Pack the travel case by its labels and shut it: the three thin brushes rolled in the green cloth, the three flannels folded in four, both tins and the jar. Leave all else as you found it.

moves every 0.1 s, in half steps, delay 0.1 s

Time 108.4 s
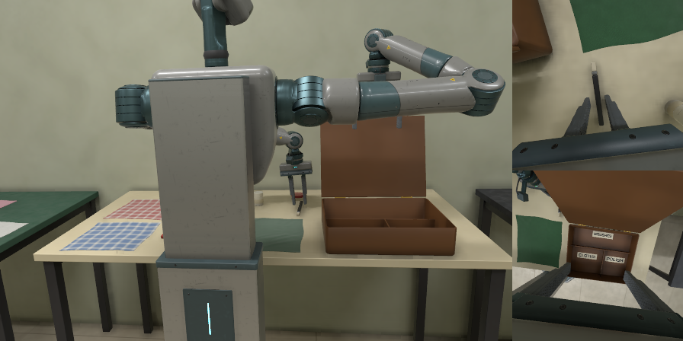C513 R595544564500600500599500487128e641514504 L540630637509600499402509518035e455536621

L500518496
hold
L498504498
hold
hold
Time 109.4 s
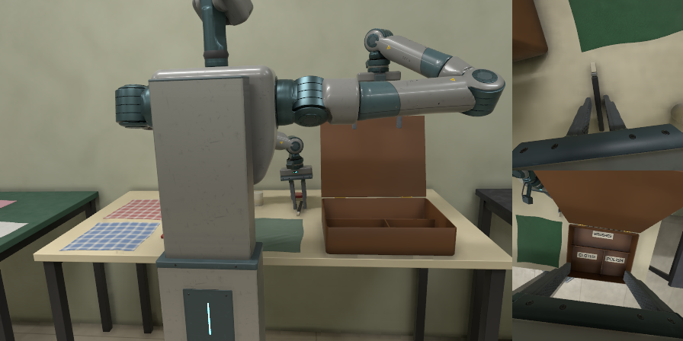C513 R595544564500600500599500487128e641514504 L541634637509600499402509518028e456539620

L498498498500500500495
L498498498500500500495
L498498498500500500495
L498498498500500500495
L498498498500500500495
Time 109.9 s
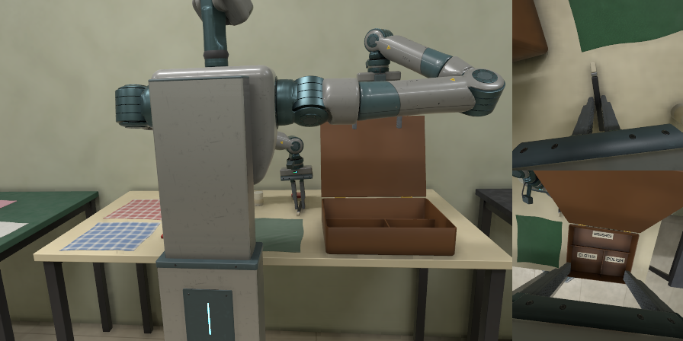C513 R595544564500600500599500487128e641514504 L541634637509600499402509518015e456539620

L498498498500500500495
hold
L498498498500500500496
L498498498500500500496
L498498498500500500504
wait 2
L489472495500498500500
L481446488500494500500
L470422479500484500500
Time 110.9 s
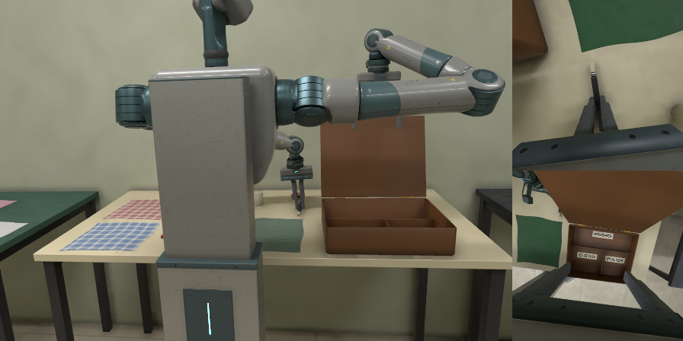C513 R595544564500600500599500487128e641514504 L540633637508600499402508518013e455539620

L462420470500476500500e456436525
Re500500500 L458436462500466500500
L455458459498460500500
L457476456498456502500
L457484458498456502500
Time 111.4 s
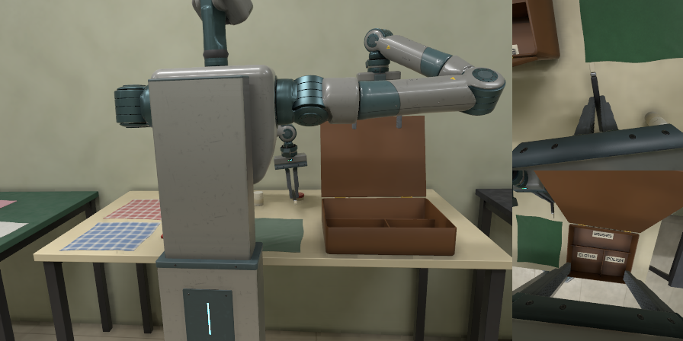C513 R595544564500600500599500487128e641514504 L533620631509600501400509499013e446527625

L457486456498456500500
L457488454500456500500
L457488454500456500500
L457488456500456500500
L459490458500456500500
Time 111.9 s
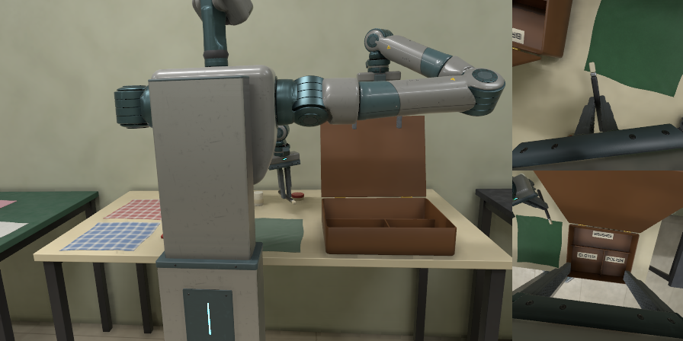C513 R595544564500600500599500487128e641514504 L524617621508600504407509464013e437523628

L459492456498456500500
R498498498 L461494456498456500500
L463498456498456500500e488496503
Re500502502 L467502457500456500500
L469508459500456500500
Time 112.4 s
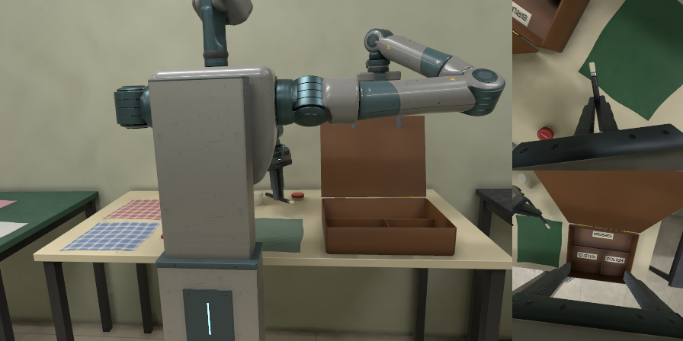C513 R595544564500600500599500487128e641514504 L517616613507600505422508439013e433522629

L471510459500456500500
L471512459500456500500
L471512457500456500500
L471512457500456500500
L471514459500456500500
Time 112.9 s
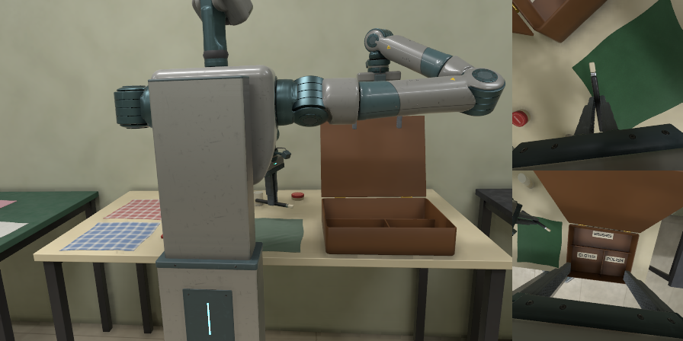C513 R595544564500600500599500487128e641514504 L511618604505600507446508417013e432524629

L471514459500458500500
L474514461500460500500
L476514462500462500500
L478524466500466500500
L481536470500472500500
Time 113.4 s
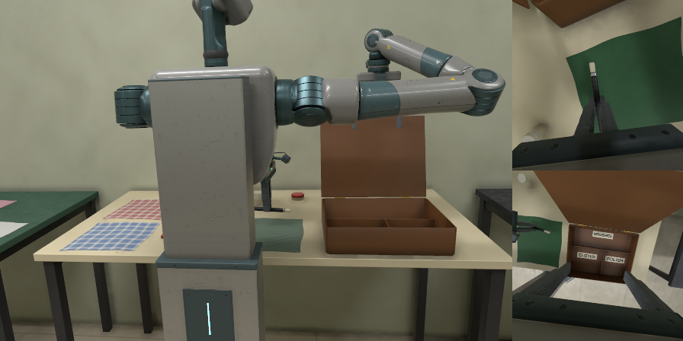C513 R595544564500600500599500487128e641514504 L505621596502600508474509404013e432529628

L486546479500480500500
L491548487
L495544492
L497536494
L498522496
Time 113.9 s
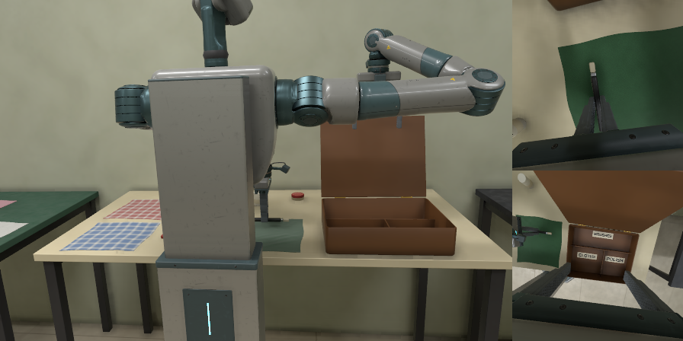C513 R595544564500600500599500487128e641514504 L503630592501600508487508401013e432538627

hold
hold
hold
hold
L498498498500500500514
L498498498500500500511
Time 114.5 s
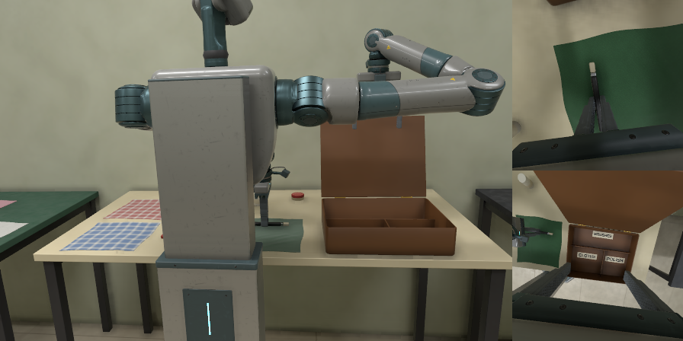C513 R595544564500600500599500487128e641514504 L503633592501600508487508401013e432540626

hold
hold
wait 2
L498470498
L496442498502498500505e503458508
L488412503e491436513
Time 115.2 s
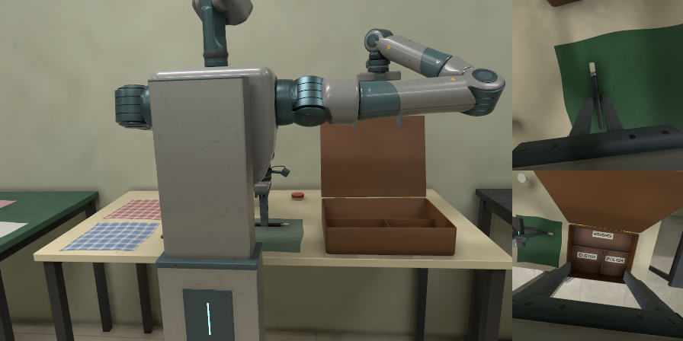C513 R595544564500600500599500487128e641514504 L503631592501600508487508401024e432539626

L475402515e475424515
L453408533
L434422556502500500500
L419440571
L412452578
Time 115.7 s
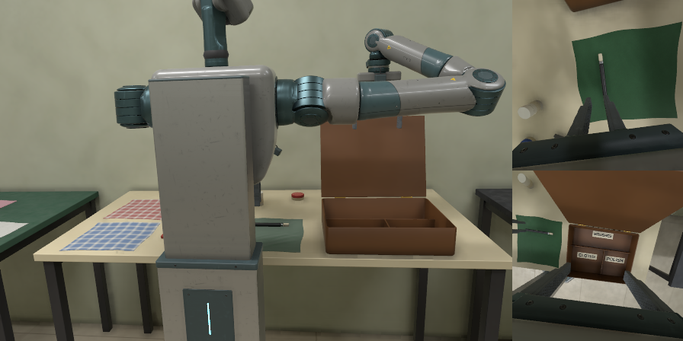C513 R595544564500600500599500487128e641514504 L495613599501600510488510401029e424525630

L410458582502500500500
L410462582502500500504e384458491
L411462584e386456484
Re500504504 L409464585502500500500e389460480
L409466587
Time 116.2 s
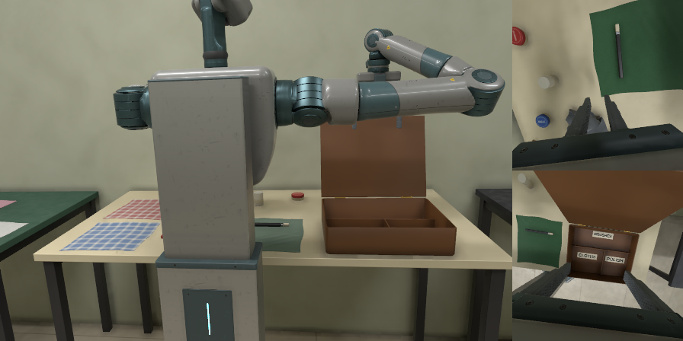C513 R595544564500600500599500487128e641515504 L476605616502599511488511401033e398515629

L411468588
L411476590504500502500
L416482596504500500503
L420492599
L425500603504498500496e443498476
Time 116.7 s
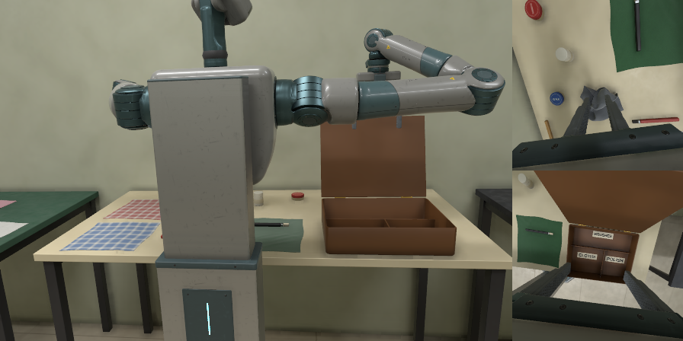C513 R595544564500600500599500487128e641514504 L458599636502599512488512402036e376510623

L429506604
L431510608506500501500
L433514608
L431514608
L433514608504500500500
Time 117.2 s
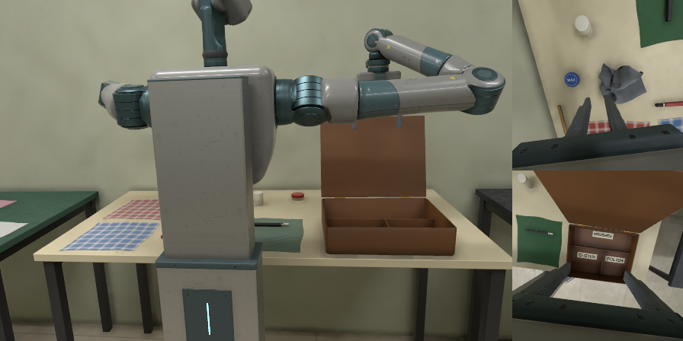C513 R595544564500600500599500487128e641514503 L443601659502599514488514402032e367511619

L433514608506500499500
L433514608e500514500
L433514608506498499500e509516505
L434516610e517516508
L435520608506500499500e523526510
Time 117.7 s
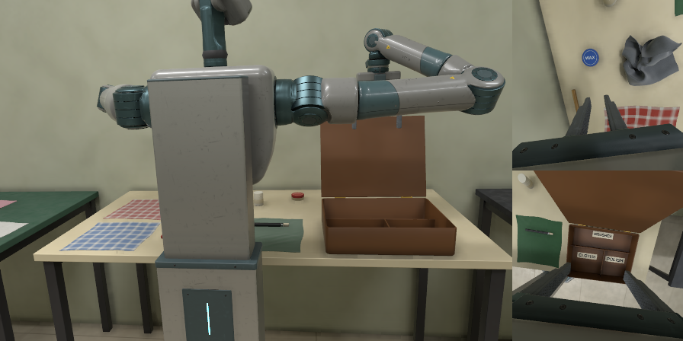C513 R595544564500600500599500487128e641514503 L430605682502599516488516402032e365514618

L439528603
L446538594
L456550579
L469558562
L479562545
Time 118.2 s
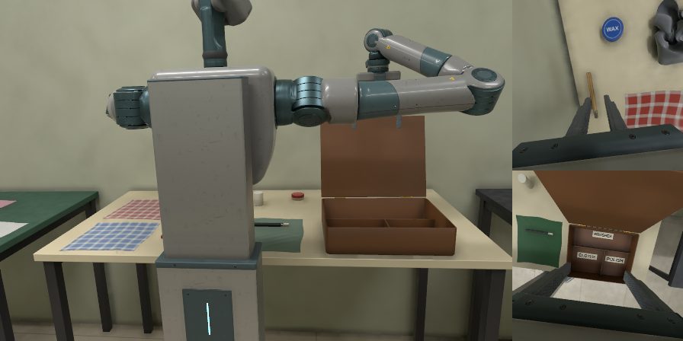C513 R595544564500600500599500487128e641514504 L418612703503598518488518402032e371521621

L488560534
L490552523
L496542517
L495526511
hold
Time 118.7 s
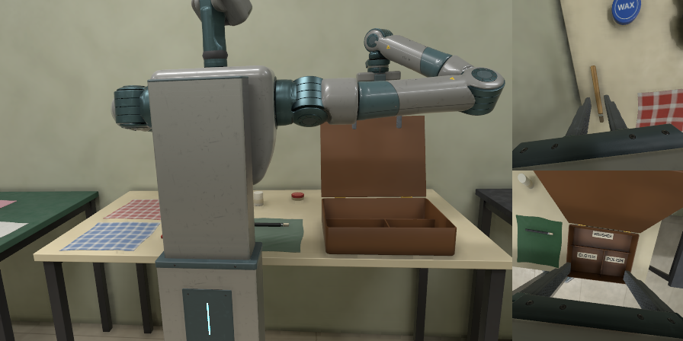C513 R595544564500600500599500487128e641514503 L416624710503598518488518402032e379530623

hold
hold
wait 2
L500512498500498500503
L502526500496498500497
L502536500
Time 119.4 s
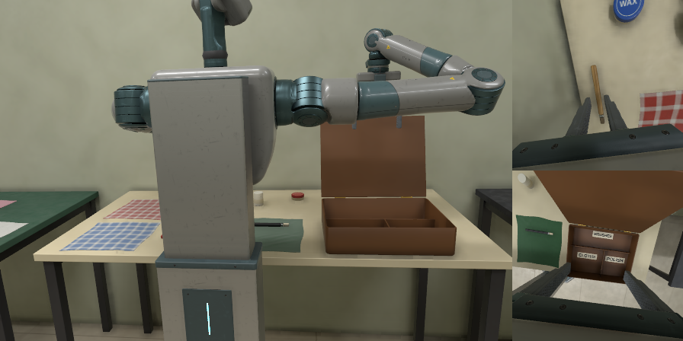C513 R595544564500600500599500487128e641514503 L415625710502598519488519402035e381532624

L502536502494500501500
L500532500
L500524500496500500500
L500516498
L500506498498500500503
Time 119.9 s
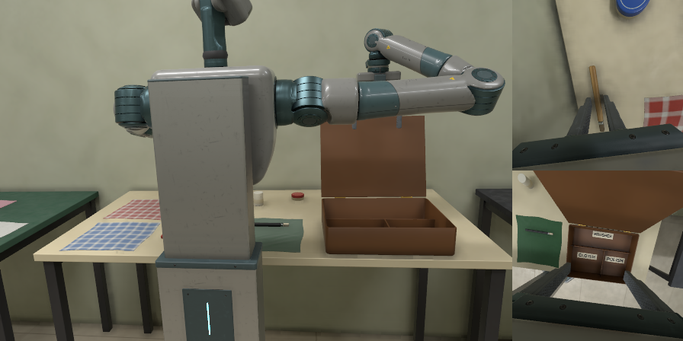C513 R595544564500600500599500487128e641514503 L416633711502599515489515402029e387537625

L500500498
L500498498500500500496
hold
hold
hold
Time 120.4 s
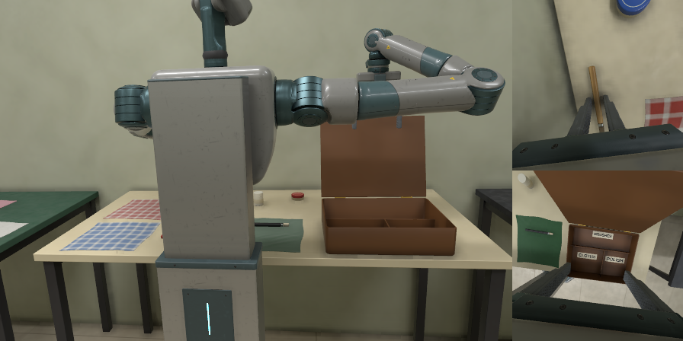C513 R595544564500600500599500487128e641514503 L416634711502599514489514402028e389538625

hold
L498498496502500500495
hold
L498496498500500500495
L498496498
L500498498500500500495
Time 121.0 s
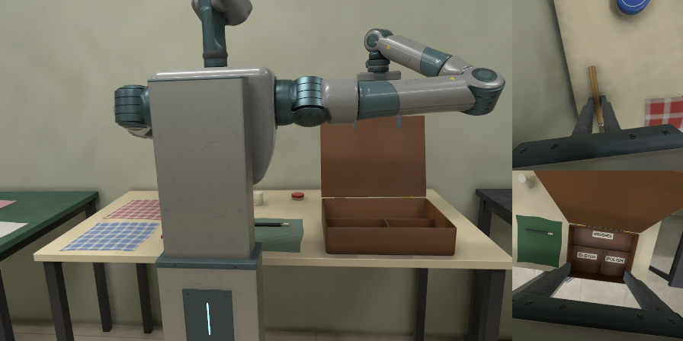C513 R595544564500600500599500487128e641514503 L416634711502599515489515402018e389538625

hold
L498498496500500500496
hold
L498498498500500500496
L498498498500500500504
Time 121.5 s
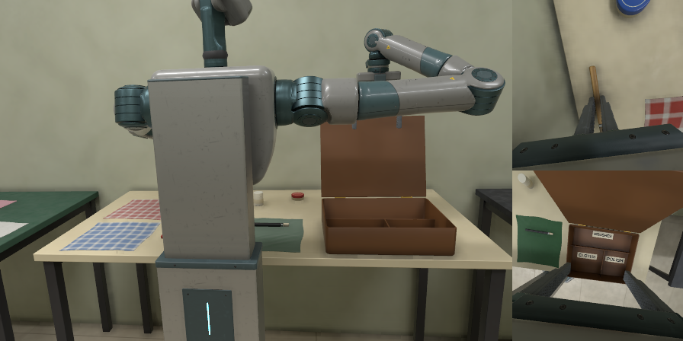C513 R595544564500600500599500487128e641514503 L416634711502599514488514402013e389538625

hold
hold
L499470494
L503444488
L510416477
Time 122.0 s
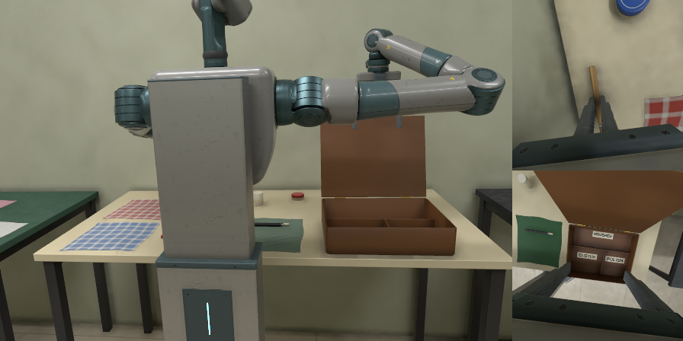C513 R595544564500600500599500487128e641514503 L416632711501599514489514402013e389538625

L518408460
L532412440
L544424421
L552440408498502498500e454446487
L558448401
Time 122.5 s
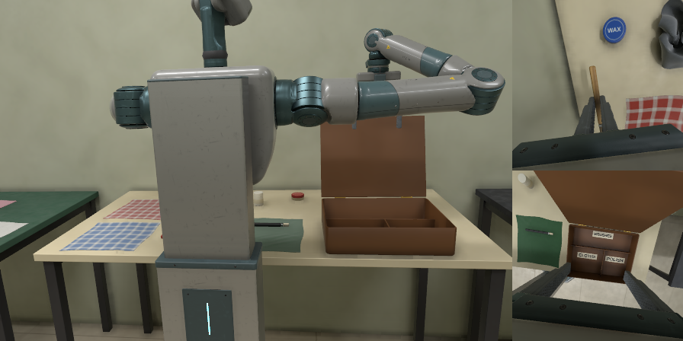C513 R595544564500600500599500487128e641514503 L423614700501599515488515402013e376525623

L559454397
L561456395
L559458395498500500500
L559458397
L559460399
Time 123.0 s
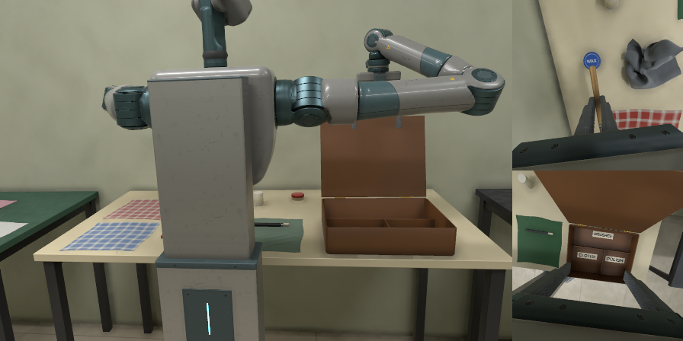C513 R595544564500600500599500487128e641514504 L437604677502599515488515402013e368514620

L556462403
L552464410e510470503
L545466419
L540472429
L534476440
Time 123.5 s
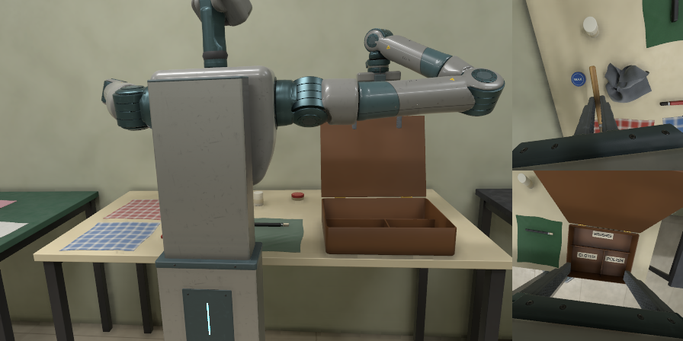C513 R595544564500600500599500487128e641514504 L447597660502599515488515402013e369509620

L522484459
hold
hold
hold
hold
B497499500
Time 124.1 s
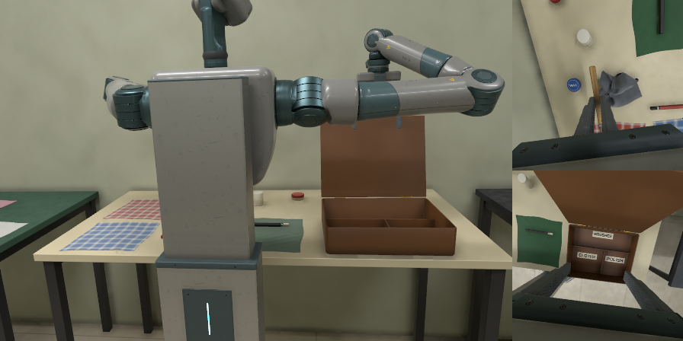C513 R595544564500600500599500487128e641515504 L451595654502599514488514402013e371506620

B488495500
B474489500
B462484499
B453481499
B447479499
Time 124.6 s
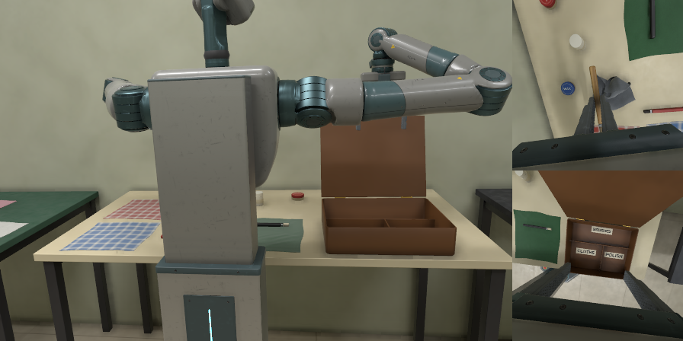C513 R598544555500600499599500487128e644514492 L453596644502599513488513402013e373506610

B444478500
B446478500
B452480499
B461484499
B472489500
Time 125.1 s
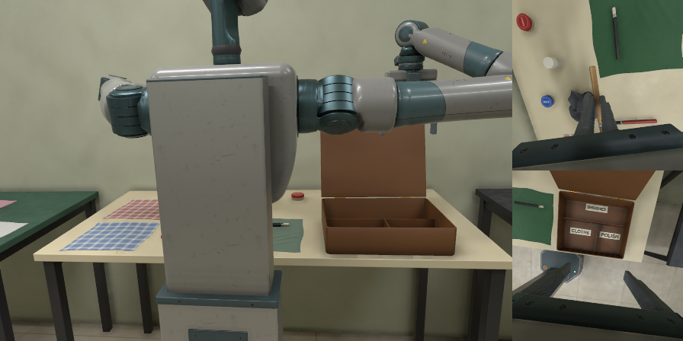C513 R606543523500600500599500487128e652515463 L462595613502599514487514402013e382507580

B485494500
hold
hold
hold
hold
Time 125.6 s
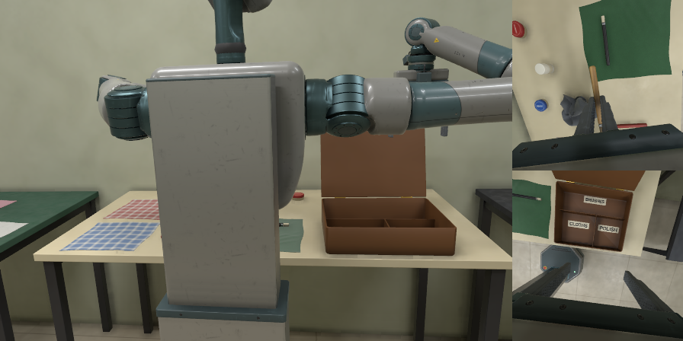C513 R608544516500600500599500487128e654515456 L464595606502599514487514402013e384507572

hold
hold
hold
hold
L515510490
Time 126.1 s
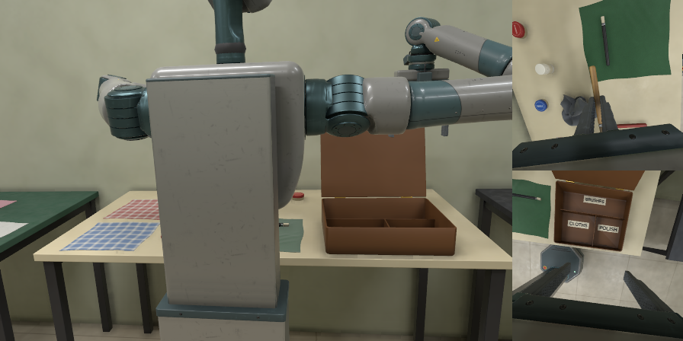C513 R608544515500600500599500487128e654515455 L464595605502599514487514402013e384507572

L536518476
L558530461
L569536454
L579542451
L583546451
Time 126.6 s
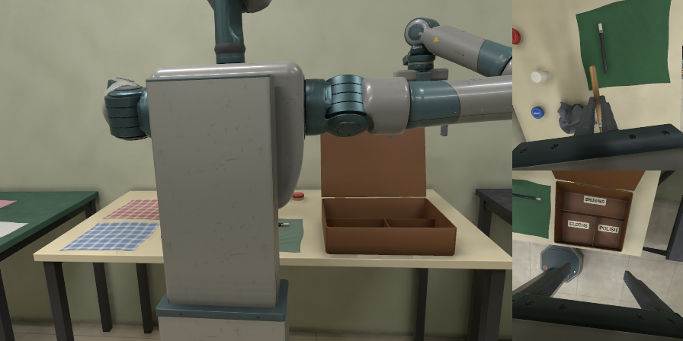C513 R608544515500600500599500487128e654514455 L472599601501599514487514402013e391509575

L585548448e587532525
L583550449e583532521
L575550453500500498500
L568552458
L557554468
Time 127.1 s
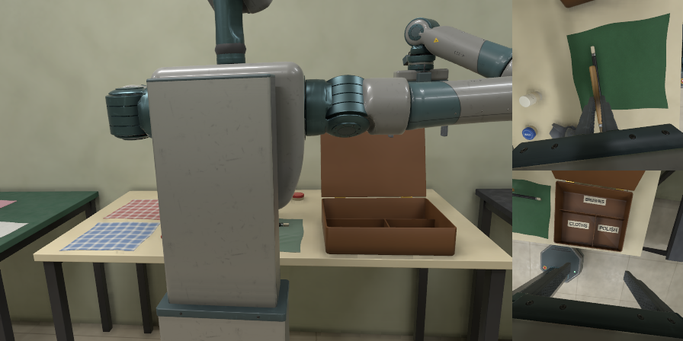C513 R609544515500600500599500487128e654515455 L490610591501599514487514402013e409516580

L546556475
L534554480
L525548485
L519542490
L515532492
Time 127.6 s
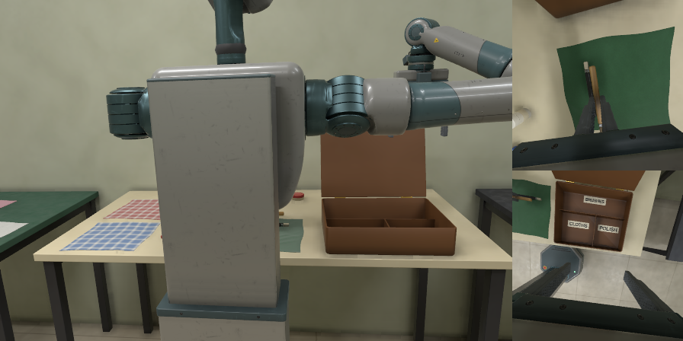C513 R608544515500600500599500487128e654515456 L500622586502599513487514402013e419525581

L508520495
hold
L500502498
hold
hold
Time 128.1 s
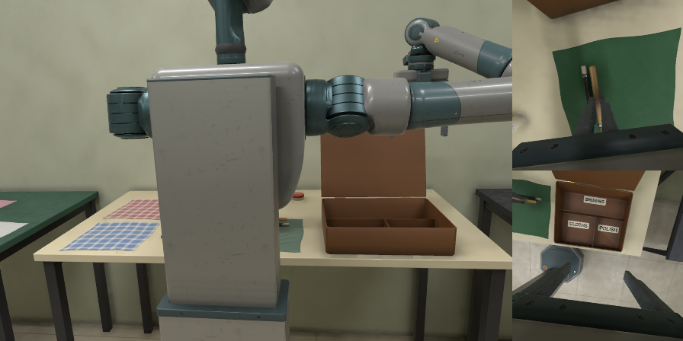C513 R608544515500600500599500487128e654515455 L502626585502599514487514402013e422529581

hold
hold
L498508496
L498520496
L498528496
L498528496
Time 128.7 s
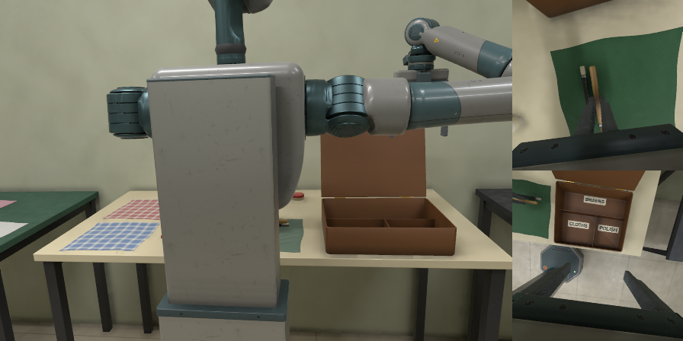C513 R608544515500600500599500487128e654515455 L502629585502599513487514402013e422530581

L498522496
L498518496
hold
L498504498
hold
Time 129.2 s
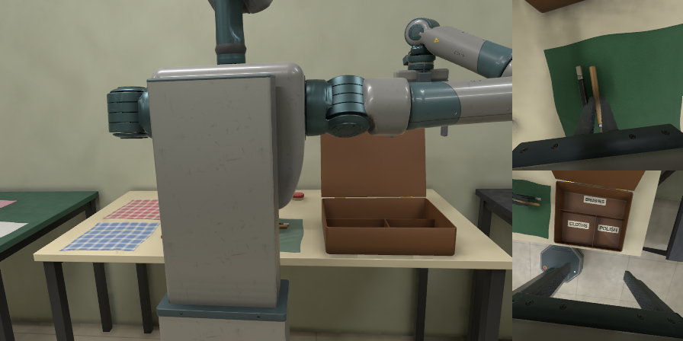C513 R608544515500600500599500487128e654515455 L502633584502599514487514402013e423533581

hold
L498498498500498500514
L498498498500498500505
hold
hold
hold
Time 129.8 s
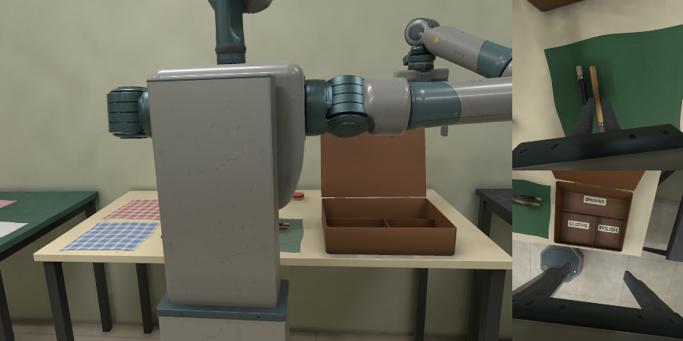C513 R608544515500600500599500487128e654515455 L502633584502599514488514402018e423534581

hold
L498472496e504474504
L493444495500502500500e494460505
L483418494500508502500e483438506
R498498496 L467410494500516502505
L445424496498526504500
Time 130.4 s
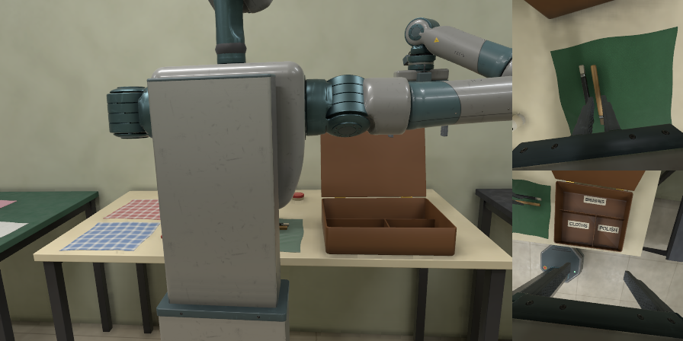C513 R609544515500600500599500487128e654515455 L501624584502599514486514402018e421528581

L428444502498534504500
L418464503497540506500
L414474505497542506500
L414478503495542507500
L412480506497542506505
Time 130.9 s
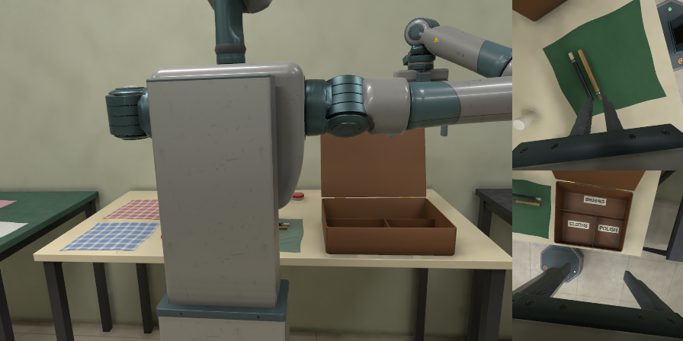C513 R608544515500600500599500487128e654515455 L486614584502599512460512409023e407517580

L412480504497544506500e425472478
L412480504496544504500e423468474
L414480505496542504500
L414482505496542504500
L414486505496542504500
